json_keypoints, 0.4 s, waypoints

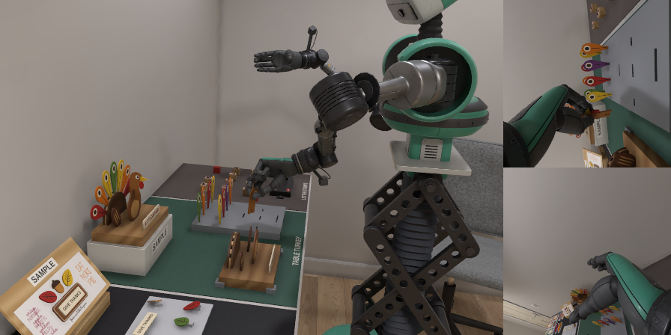R 471 -200 457, 16 99 -1, 99 -16 -5, 96, tips 15 -12 123, 21 106 124, 4 106 125, -13 107 122, -28 104 102. L 431 212 124, 49 63 -61, -83 56 -8, 0, tips 15 -41 124, 24 -53 126, 5 -54 125, -10 -42 56, -22 -42 51. Base. Camera 202 1407 589, 19 -93 -30, -98 -21 5
{"right": {"points": [451.8, -318.6, 458.9, 413.6, -190.9, 460.2, 528.0, -209.3, 454.6], "thumb": [14.9, -12.0, 123.1], "index": [21.1, 105.7, 124.2], "middle": [3.9, 106.3, 125.3], "ring": [-12.5, 106.7, 121.6], "little": [-28.1, 104.4, 102.2]}, "left": {"points": [372.4, 136.9, 197.3, 422.5, 217.7, 123.4, 439.0, 206.6, 125.1], "thumb": [14.9, -40.9, 124.0], "index": [24.2, -53.1, 125.6], "middle": [5.4, -53.7, 124.5], "ring": [-10.5, -42.3, 56.0], "little": [-22.0, -41.8, 51.1]}, "base": [0.0, 0.0, 0.000]}

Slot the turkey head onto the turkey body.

{"right": {"points": [451.6, -318.4, 459.1, 413.5, -190.7, 460.4, 527.9, -209.1, 454.8]}, "left": {"points": [348.0, 255.7, 207.7, 427.9, 308.6, 134.6, 438.1, 291.4, 136.1], "thumb": [18.3, -64.0, 113.8], "index": [21.1, -41.6, 120.7], "middle": [5.1, -44.7, 119.6], "ring": [-10.7, -42.6, 55.7], "little": [-21.4, -41.3, 51.9]}, "base": [-0.2, -0.1, 0.000]}
